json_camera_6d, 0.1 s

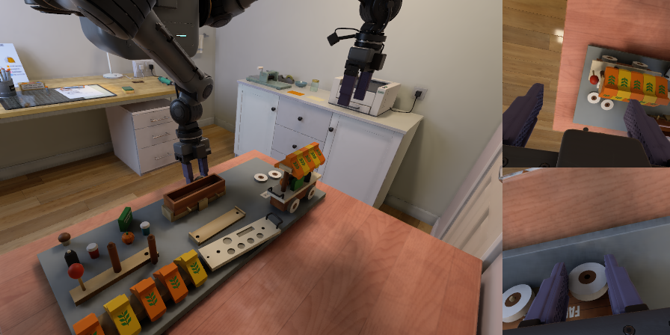R -164 36 765, 7 93 36, 70 -30 65, 41. L 271 -187 671, -9 86 51, -66 33 -67, 94. Base. Camera 486, 9 -86 -51
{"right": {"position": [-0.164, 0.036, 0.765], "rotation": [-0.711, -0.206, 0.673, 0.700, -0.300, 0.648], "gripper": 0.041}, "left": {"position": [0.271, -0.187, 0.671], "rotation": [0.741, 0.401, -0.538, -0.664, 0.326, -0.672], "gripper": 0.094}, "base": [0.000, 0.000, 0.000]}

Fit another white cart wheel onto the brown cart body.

{"right": {"position": [-0.159, 0.038, 0.760], "rotation": [-0.710, -0.206, 0.673, 0.700, -0.301, 0.647], "gripper": 0.032}, "left": {"position": [0.271, -0.187, 0.671], "rotation": [0.741, 0.401, -0.538, -0.664, 0.326, -0.672], "gripper": 0.094}, "base": [0.000, 0.000, 0.000]}
